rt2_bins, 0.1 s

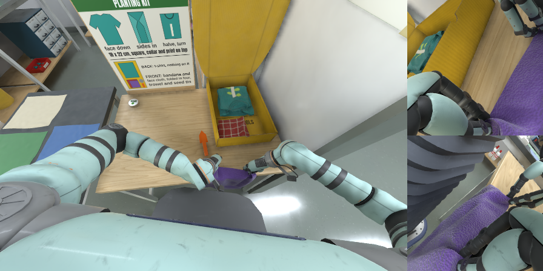R 295 -173 794, 0 0 -100, -16 99 0, 2, tips 13 29 106, 18 42 106, 3 45 106. L 291 -14 817, 0 0 -100, -92 39 0, 0, tips 12 -31 105, 18 -43 106, 4 -42 105. Base. Head 7 55. Camera 98 7 1411, 50 7 -86, 12 -99 -1

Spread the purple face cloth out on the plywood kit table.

0 128 128 128 128 128 128 255 129 125 128 128 128 128 128 127 129 128 128 128 128 128 128 255 128 128 128 128 128 128 128 128 128 128 128 128 128 128
